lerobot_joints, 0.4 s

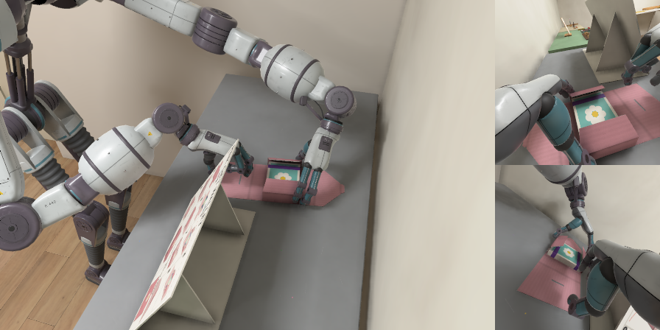R joints 41 30 -44 120 -1 -77 47, 651 -66 57, 25 -1 -97, 97 9 24, 40, tips 22 17 145, 22 99 147, 8 54 93. L joints 87 8 -69 29 107 -78 -60, 834 -5 31, -37 -8 -93, -21 98 0, 119, tips 21 27 144, 30 -139 147, 6 -141 147. Torso joints 500. Base. Camera 956 -832 886, -23 68 -69, 95 30 -2
{"right_j1.pos": 41.2, "right_j2.pos": 30.1, "right_j3.pos": -44.1, "right_j4.pos": 120.0, "right_j5.pos": -0.7, "right_j6.pos": -76.6, "right_j7.pos": 47.4, "right_grip.pos": 33, "right_thumb_x.pos": 22.3, "right_thumb_y.pos": 16.6, "right_thumb_z.pos": 145.3, "right_index_x.pos": 21.9, "right_index_y.pos": 99.3, "right_index_z.pos": 146.6, "right_middle_x.pos": 8.5, "right_middle_y.pos": 54.3, "right_middle_z.pos": 93.1, "left_j1.pos": 87.2, "left_j2.pos": 8.1, "left_j3.pos": -68.9, "left_j4.pos": 29.4, "left_j5.pos": 107.0, "left_j6.pos": -78.0, "left_j7.pos": -59.9, "left_grip.pos": 100, "left_thumb_x.pos": 21.3, "left_thumb_y.pos": 27.0, "left_thumb_z.pos": 144.0, "left_index_x.pos": 29.5, "left_index_y.pos": -139.3, "left_index_z.pos": 147.0, "left_middle_x.pos": 5.9, "left_middle_y.pos": -141.5, "left_middle_z.pos": 146.8, "t1.pos": 499.9, "forward.pos": 0.0, "left.pos": 0.0, "turn_left.pos": 0.0}

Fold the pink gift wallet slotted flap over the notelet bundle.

{"right_j1.pos": 32.3, "right_j2.pos": 25.8, "right_j3.pos": -47.3, "right_j4.pos": 124.6, "right_j5.pos": -24.8, "right_j6.pos": -80.3, "right_j7.pos": 58.7, "right_grip.pos": 33, "right_thumb_x.pos": 22.3, "right_thumb_y.pos": 16.6, "right_thumb_z.pos": 145.3, "right_index_x.pos": 21.6, "right_index_y.pos": 98.9, "right_index_z.pos": 146.2, "right_middle_x.pos": 8.5, "right_middle_y.pos": 54.3, "right_middle_z.pos": 93.4, "left_j1.pos": 87.4, "left_j2.pos": 7.6, "left_j3.pos": -69.0, "left_j4.pos": 28.5, "left_j5.pos": 107.0, "left_j6.pos": -78.7, "left_j7.pos": -60.9, "left_grip.pos": 100, "left_thumb_x.pos": 21.5, "left_thumb_y.pos": 17.7, "left_thumb_z.pos": 147.5, "left_index_x.pos": 29.5, "left_index_y.pos": -133.4, "left_index_z.pos": 150.2, "left_middle_x.pos": 5.9, "left_middle_y.pos": -137.1, "left_middle_z.pos": 148.7, "t1.pos": 499.9, "forward.pos": 0.2, "left.pos": 0.0, "turn_left.pos": 0.0}
